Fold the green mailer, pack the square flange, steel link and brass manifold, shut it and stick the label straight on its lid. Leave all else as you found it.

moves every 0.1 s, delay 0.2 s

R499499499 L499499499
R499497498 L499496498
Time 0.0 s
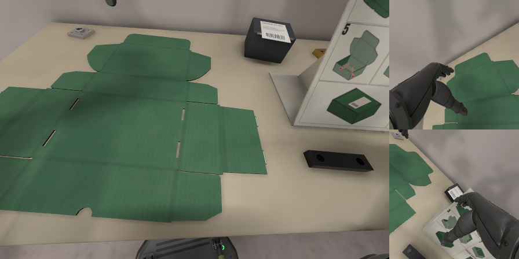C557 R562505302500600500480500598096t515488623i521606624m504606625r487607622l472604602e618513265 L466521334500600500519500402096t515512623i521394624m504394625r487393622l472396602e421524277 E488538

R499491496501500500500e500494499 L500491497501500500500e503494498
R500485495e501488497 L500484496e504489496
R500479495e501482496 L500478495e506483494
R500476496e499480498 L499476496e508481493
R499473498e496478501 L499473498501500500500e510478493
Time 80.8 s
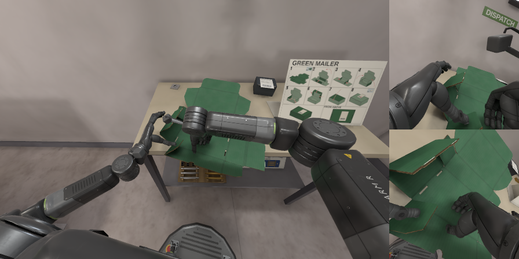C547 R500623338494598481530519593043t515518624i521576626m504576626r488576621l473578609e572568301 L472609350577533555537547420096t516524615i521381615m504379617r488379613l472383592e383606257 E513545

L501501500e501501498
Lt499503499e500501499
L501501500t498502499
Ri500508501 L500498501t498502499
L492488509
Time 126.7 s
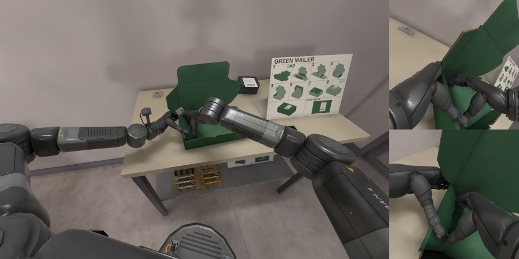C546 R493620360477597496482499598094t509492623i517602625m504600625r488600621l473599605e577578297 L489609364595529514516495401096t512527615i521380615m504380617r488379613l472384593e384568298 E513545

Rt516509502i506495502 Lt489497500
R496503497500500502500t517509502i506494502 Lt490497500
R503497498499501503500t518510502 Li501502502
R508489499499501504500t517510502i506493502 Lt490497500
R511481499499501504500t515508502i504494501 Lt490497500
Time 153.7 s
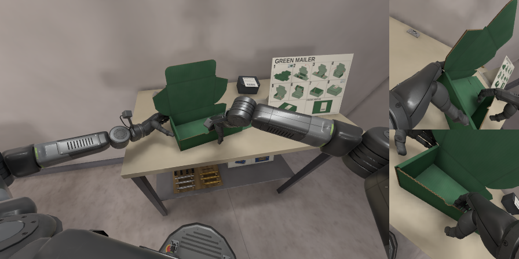C547 R524619349502600494463506593055t515512624i521582625m504582625r487583621l472585609e601566288 L475610360596527509510497401096t515526615i521380616m504380617r488379613l472384593e376576282 E513545

R496500483500505500500 L495501494500505500500e506539475
R492499480500506500500 L489503496499504502500e508538474
R491499477500507499500 L489501495500505501500
R491499475500508500500 L493498493501507500500
R491500475500508500500 L496497492501508499500
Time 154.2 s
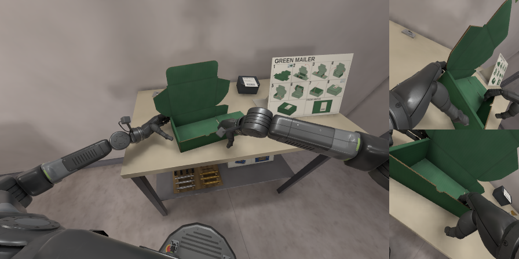C547 R531619343500600500469499595055t515512624i521582625m504582625r487583621l472585609e609567282 L474612357596526504503502400096t515526615i521380616m504380617r488379613l472384593e378593272 E513545

R491500476500508500500 L497498492500508500500
R490500476499508500500 L497499492500509500500
R490499476499508500500 L497499493500509500500
R490499476500508500500e490501508 L498499492500508500500
R490499476500508500500 L498498492500508500500
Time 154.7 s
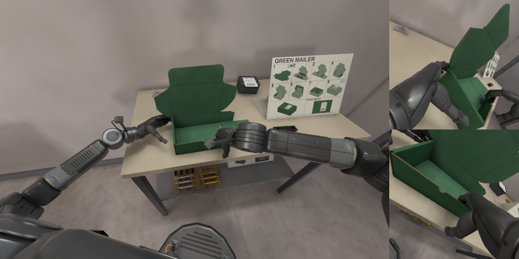C547 R525619331500600501484499599055t515512624i521582625m504582625r487583621l472585609e606569283 L471612353596526491490503401096t515526615i521380616m504380617r488379613l472384593e382602267 E513545

R489499476500508500500 L498498492500508500500
R489500477500508500500 L498498493500508500500
R489500477500508500500 L498499493500508500500
R489499477499508499500 L499499492500508500500
R489499478499507500500 L499499492500508500500
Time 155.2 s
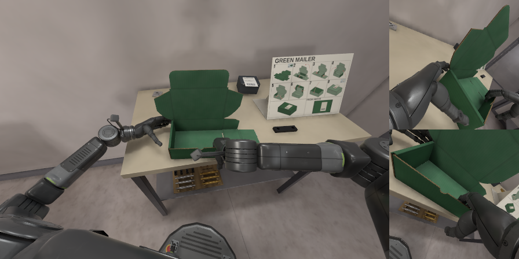C547 R520619319500600501498499600055t515512624i521582625m504582625r487583621l472585609e600571287 L469612349594526477475502403096t515526615i521380616m504380617r488379613l472384593e384604267 E513545

R494500486500505500500
R498500494
hold
hold
L501499499
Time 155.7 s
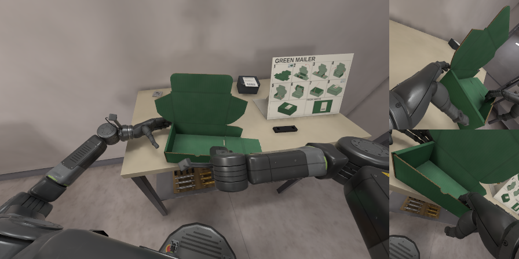C547 R516619311500600501509499600055t515512624i521582625m504582625r487583621l472585609e593575291 L469612346591526467466503406096t515526615i521380616m504380617r488379613l472384593e385605268 E513545

R501494500 L491497501500498501500
R501485502e500488503 L473495505500494503500
R501479503 L465493505500489506500
R502477504 L470492500500485508500
R504477505500499501500 L478490495500484510500
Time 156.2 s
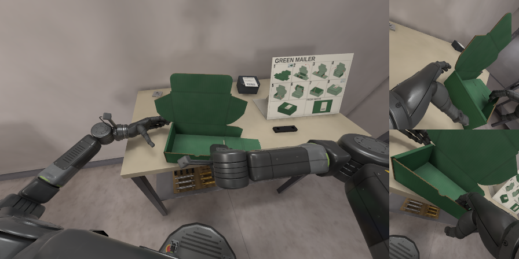C547 R516616311500600501509499600055t515512624i521582625m504582625r487583621l472585609e593573292 L461611348592529473471501404096t515526615i521380616m504380617r488379613l472384593e382603266 E513545

R507478506500499503500 L482489494500483510500
R510481507500499504500 L486489494500483510500
R511484508500499505500 L489491494500485509500e483454487
R511486509501499506500 L491491494500486508500e490467488
R511488508501499506500 L491492494500488507500e495488483
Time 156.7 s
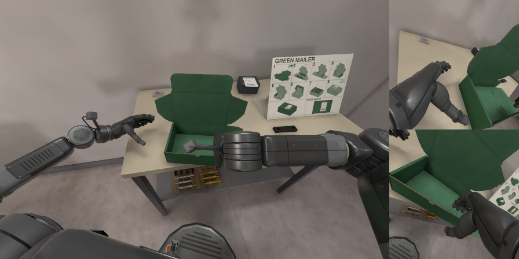C547 R519605315496600500507500600055t515512624i521582625m504582625r487583621l472585609e597567291 L450607347590544500501499400096t515526615i521380616m504380617r488379613l472384593e369581256 E513545

R511489507501498505500 L491492494500489506500e501509481
R510491506500498505500 L491493496500488506500e505523481
R507494504 L494496499e504518488
L498498500500497501500e502507496
hold
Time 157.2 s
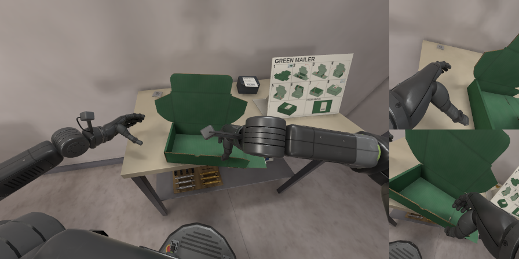C547 R523600319487599501505500600055t515512624i521582625m504582625r487583621l472585609e606566285 L445603345582554519522501402096t515526615i521380616m504380617r488379613l472384593e367577248 E513545

hold
hold
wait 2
L502500500
hold
L501500501
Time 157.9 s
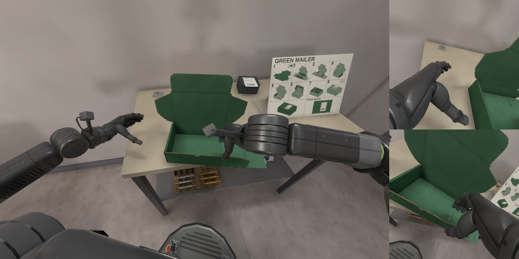C547 R523599319486599501505500600055t515512624i521582625m504582625r487583621l472585609e607566284 L445604346582554519523500403096t515526615i521380616m504380617r488379613l472384593e368579247 E513545

hold
hold
hold
R505500506500500503500t500505500i500494500m500495500r500494500l500495500 L506495497500505503500t500496503i500508505m500506504r500506504l500506505
R509501512500499505500t500511500i500489500m500489500r500489500l500489500 L512492495500511506500t500489507i500513508m500512507r500511507l500511508
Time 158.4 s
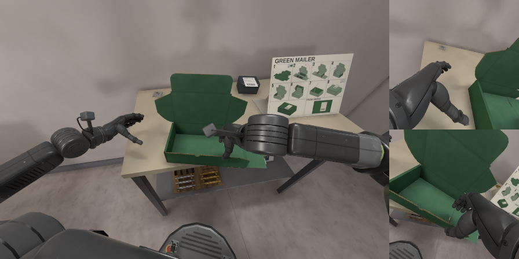C547 R523600319486599501505500600055t515512624i521582625m504582625r487583621l472585609e607566284 L445604346582554519523500403096t515526615i521380616m504380617r488379613l472384593e368579247 E513545

R512502515500499506500t500511500i500488500m500488500r500488500l500489500 L517490494500514508500t500489507i500514508m500512508r500512507l500511508
R512501514501498507500t500511500i500488500m500488500r500488500l500489500 L517490494500513507500t500492504i500514505m500512504r500512505l500509506
R512501514501498507500t500510500i500489500m500489500r500490500l500489500 L516490494501513507500t500492503i500513503m500512502r500511502l500509505
R512501514500498506500t500508500i500495500m500495500r500495500l500495500 L515490494501514507500t500489503i500509501m500512501r500510501l500509504
R512501514500499506500t500504500i500497500m500497500r501497500l500496500 L515490494500514508500t500489502i500510500m500512500r500512500l500508504
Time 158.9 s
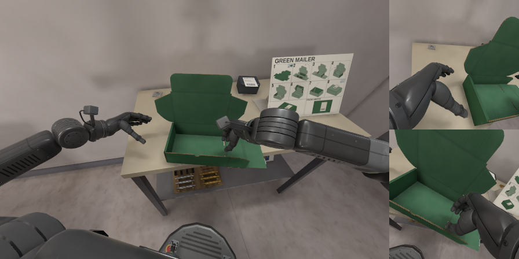C547 R527600325477597501502500600026t515525625i521567625m504567625r487567622l472570610e612568279 L451600343578563504504502400096t515515622i521399625m504396625r488395621l472399604e366571253 E513545

R513502513500499506500t500502499i500498500e511502487 L516490495500513508500t501492501i500509500m500511500r500512500l500506502
R514503512499499506500t500507497i500494498m500497499 L519491495501512508500t500492500i500503500m500504500r500505500
R515503512499499506500t500502500i500499500m500499500r500499500 L521492494502512509500t500493500i500498500r500504500
R515503510499499506500t500505499i500498499 L522494494502511510500t500493501i500503500m500502500
R515504509499499506500t501508498i500497499m500498499 L524496495502510511500t500501500i500500499
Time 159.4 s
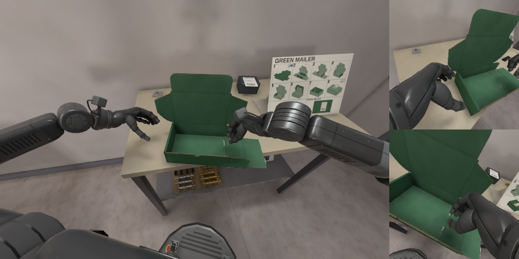C547 R533601332467594499500501600010t516535623i521559624m504561625r488563622l472564610e618570272 L459596339567573488480502402074t515499625i521411626m504411626r488410622l472410609e366561264 E513545

R516504509499499505500t500497501i500502501m500501500 L527498496503508512500t500498500i500502500
R516504508499499505500t499494502m500501501 L530499497505506512500t500500499
R516505507498499505500m500501501 L531502497506504513500t500499499
R516505507498499505500 L532504497507502513500t500499500i500501500m500501500e528466537
R517504507498499505500 L532505499507501514500t501486500i500508500m500504500e533470539
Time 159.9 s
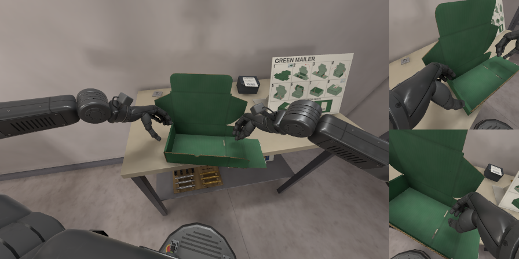C547 R540604337458591496498504600013t515533624i521561626m504562625r488562622l472564610e622572266 L471596337548586484465502406068t515495625i521412626m504413626r488412621l472410609e372544279 E513545

R516504507498499505500 L532505499507501514500t500499500i501500500m499500500
R516505507498500504500 L533505499507501513500i500498500m500499500
R516505506498500504500 L531508498506501512500
R516505506498499504500 L523523499504501508500t500502500
R516505506498499505500 L514540501e528511527
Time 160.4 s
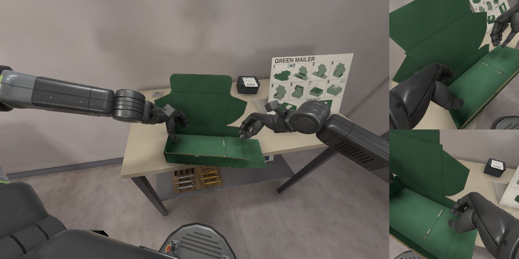C547 R548607341451587491496507600014t515532625i521561626m504562625r488562622l472564610e624574261 L486600337525597493462504408064t515492624i521414626m504414626r488412621l472410609e390528299 E513545

R515504506498499505500 L508550502e521521524
R514504507498499504500 L506548501e523522522
R514505506498499504500 L504535500e515517515
R515504506498499504500 L502520499e506512508
R516505506498499504500 L500512499e502508504
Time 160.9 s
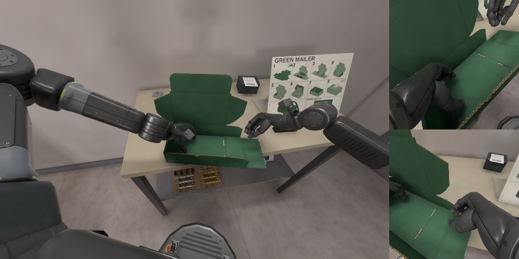C547 R555609344445582487493511599014t515532625i521561626m504561625r488562622l472564610e624576259 L493621338520598495461503408065t515493625i521413626m504413626r488412621l472410609e405533313 E513545

R514503506498499504500 L499509499e503504503
R508503504e499500500 L498510499e504504503
R503501502
hold
R499501500500500500500 Lm499499500
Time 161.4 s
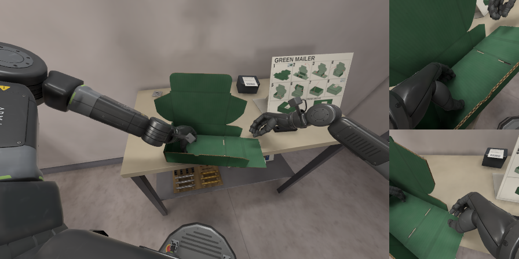C547 R561611348440578484491514599014t515532625i521561626m504561625r488562622l472564610e624577260 L493624339520598495461503408066t515494624i521413626m505413625r488412621l472410609e408534316 E513545

Lt500498500
R499501512
R496505534 L498509498t501497501
R484510544
R468516536
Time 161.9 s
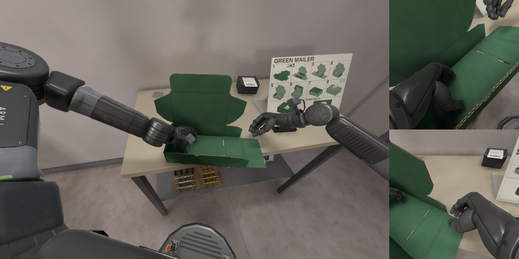C546 R561612351440578484491513599014t515532625i521561626m504561625r488562621l472564610e623577261 L493625339520598495461503408067t514494624i521413626m504413625r488412621l472410609e409534316 E513545

R464515514
R473510490502501499500
R485502472504501498500e515499482 Lm499498501
R489499463505500498500e521496475 Lt500496501m500500501
R483497463507502496500 Lt500492500i500502500m500502500
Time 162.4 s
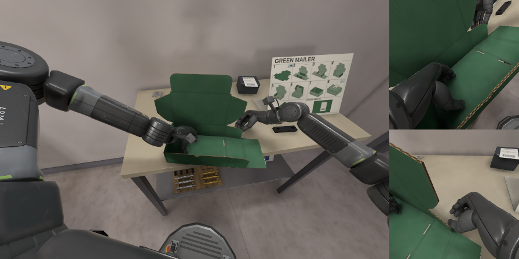C547 R549618359440579485491512599014t515532624i521561626m504561625r488562622l472564610e614581272 L493624338520598495461503408067t515495624i521413626m504413625r488412621l472410609e409533315 E513545

R473498469510505492500 Lt501490500i500503500
R465497478514506491500 Lt501489500i500504500m500503500
R463497486516505491500t501498500 Lt501490500m500502500
R463498494517503492500 Lt501493500i500501500
R464499505516502493500 Lt501495500i500499500m500501500
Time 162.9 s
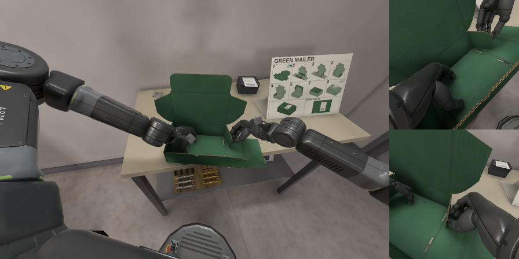C547 R537618344450586504498495600014t515533624i521562626m504561625r488562622l472564610e620581264 L493624339520598495461503408063t515493624i521417626m504413625r488412621l472410609e409533316 E513545

R469500510514501495500 Lt500497500
R478500511509501497500t500501500i501501500 Li500498499
R487500508505501498500 Lt500498501i500498500m500500501
R495501506m500501500 Lt500498501
R499501504501500500500 Lt500499500
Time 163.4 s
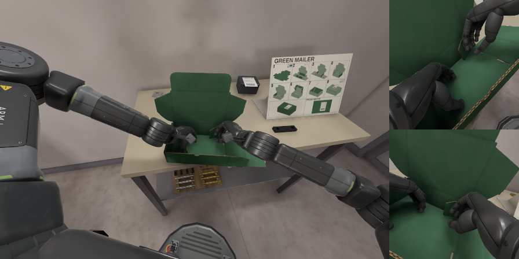C547 R523617347458587525500472596014t515532624i521561626m504560625r488562621l472564610e611591269 L493625339520598495461503408064t515493624i521416625m504414625r488412621l472410609e409533316 E513545

R500501503m500502500 Lt500499500
R505501500498499501500 Li500499500
R515500494494499502500
R524494490490499503500
R527483489488499504500
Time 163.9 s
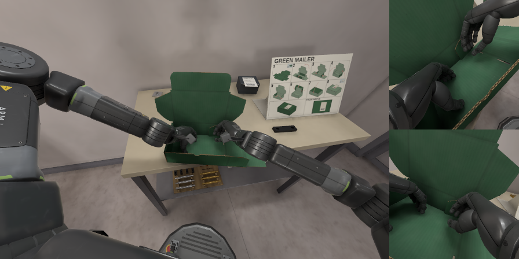C547 R523618347458587525500472596014t515533624i521562626m504561625r488562621l472564610e610592270 L493624339520598495461503408065t515493624i521414626m504414625r488412621l472410609e409534316 E513545

R526474487489498505500e523469488
R523472483492498505500m500499500e523471483
R520477474495497506500
R519485464497496507500
R519495456498495507500
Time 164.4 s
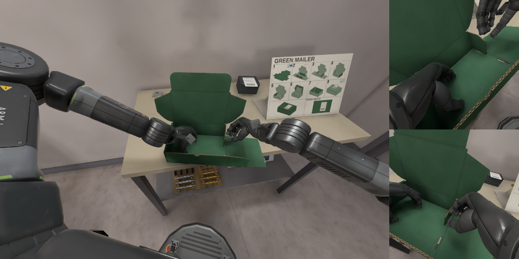C547 R536608339451586510499488599014t515533624i521562626m504562625r488562621l472564610e621580263 L493625339520598495461503408065t515494624i521413626m504415625r488412621l472410609e409534316 E513545

R519501452499495508500
R519505451499495508500
R518506451499495508500
R512510455500495507500
R502517464500496506500
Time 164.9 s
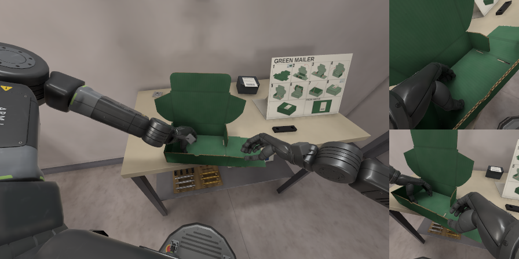C546 R545606315439579503492490599014t515533624i521562626m504561625r488562621l472564610e633573238 L493625339520598495461503408065t515494624i521413626m504414625r488412621l472410609e409534316 E513545

R492523479499497504500
R486526496
R488522512499500498500
R494514525500502496500
R498505533500504494500e494513529
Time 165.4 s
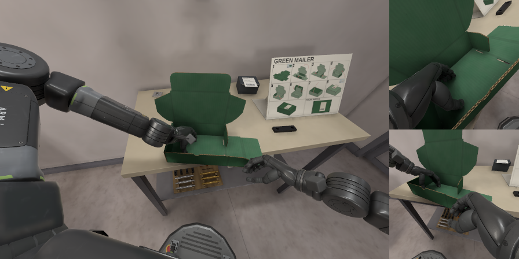C546 R544616303433575500488489599014t515533624i521562626m504561625r488562621l472564610e635571224 L493625339520598495461504408065t515493624i521413626m504414625r488412621l472410609e409534316 E513545

R499501537499505492500
R495499538497506489500
R487499536495506487500
R478498530493505488500
R472498524489504490500
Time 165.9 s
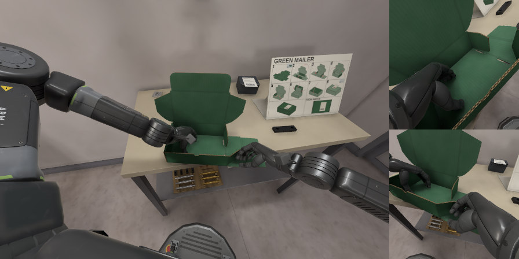C546 R542619319445583503495493600013t515533624i521561625m504561625r488562622l472564610e631579240 L493625339520598495461504408065t515493624i521413626m504414625r488412621l472410609e409534316 E513545

R469499517485503493500i499501500
R468500510482501496500i499502500
R469500504482500498500
R469500499483500500500
R476500496487500500500i501500500
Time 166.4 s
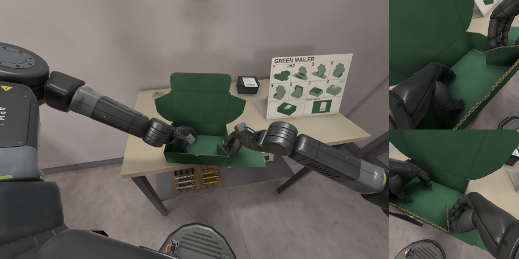C547 R528619328456588484500518598013t513533624i520562625m504561625r488562621l472564610e617583267 L493625339520598495461503408065t515494624i521413626m504415625r488412621l472410609e409534316 E513545

R487500496t502498501
R497499498
R504499500502500500500i500499500e505496497
R513498502507500500500t501498500
R525496505513500500500t500498500
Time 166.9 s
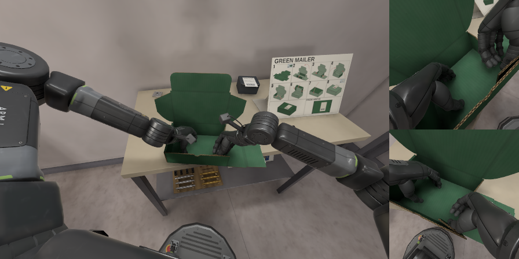C547 R520618326456585471500532595014t516533625i521562625m504561625r488562621l472564610e609582277 L493625339520598495461503408065t515494624i521413626m504415625r488412621l472410609e409534316 E513545

R528486505515500500500
R521469503512499500500t499498500m500504501
R516462498511496500500
R518470491512492499500m500501500
R524482487515489499500
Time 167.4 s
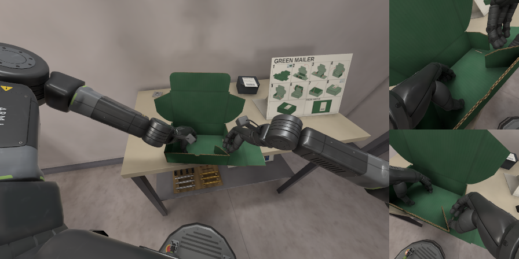C547 R530610328457589488499512599015t515532624i521561625m504562625r488562621l472564610e617579269 L493625339520598495461504408064t515493624i521413626m504414625r488412621l472410609e409534316 E513545

R527491485516487499500t500501500
R528497485515487498500
R527499485515487498500
R526500486515487498500
R526501485515486498500
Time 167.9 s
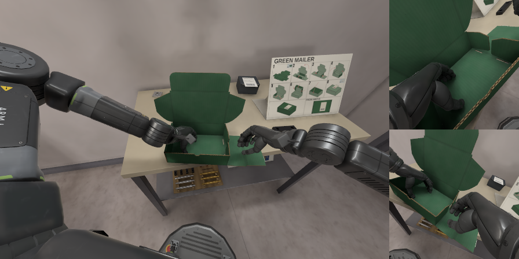C546 R543603321460592504479486597015t515532624i521561625m504562625r488562621l472564610e629574251 L493625339520598495461504408064t515493624i521413626m504414625r488412621l472410609e409534316 E513545

R521501489512489499500
R511500495
hold
hold
hold
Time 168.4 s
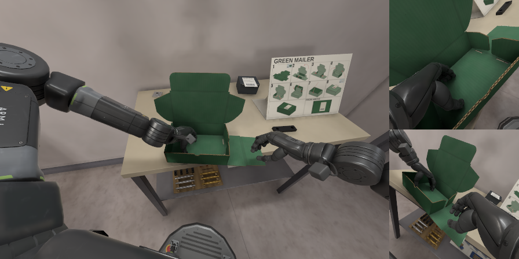C546 R553603316460590515463469587015t515532624i521561625m504562625r488562622l472564610e635569231 L493625339520598496461504408064t515492624i521413626m504414625r488412621l472410609e409534316 E513545

R500500501
R503503497503497499500t500494500i500506500m500506500r500506500l500506500
R507508490507492496500t500489500i500512500m500511500r500510500l500512500
R511513485510487494500t500484500i500516500m500514500r500515500l500515500
R512515483511485494500t500485500i500515500m500514500r500512500l501512500
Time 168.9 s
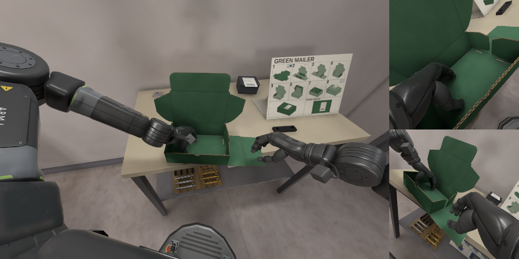C547 R554604315461590516460467585021t515529624i521565625m504565625r488565622l472567610e635569230 L493625339520598495461504408064t515493624i521413626m504414625r488412621l472410609e409534316 E513545

R513515483512485494500m500510500r500510500l501508499
R512514483512486494500m500505500r500506500l500505499
R512514483512486493500
R512514483511485493500
R513515484511485493500
